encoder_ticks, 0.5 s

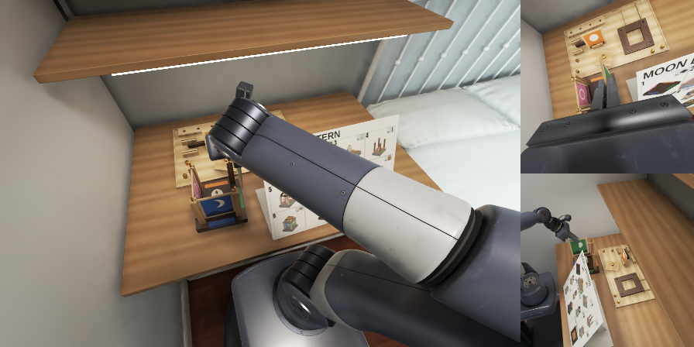R joints -31 -19 115 -26 52 43, 362 90 291, 64 -2 -77, -4 -100 0, 3. Torso joints 388. Base. Camera 11 133 655, 58 -17 -80, -28 -96 0
1699,1835,3353,1752,2639,2538,3,388,0,0,2048

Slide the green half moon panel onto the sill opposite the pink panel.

1668,1881,3354,1692,2593,2613,0,388,0,0,2048
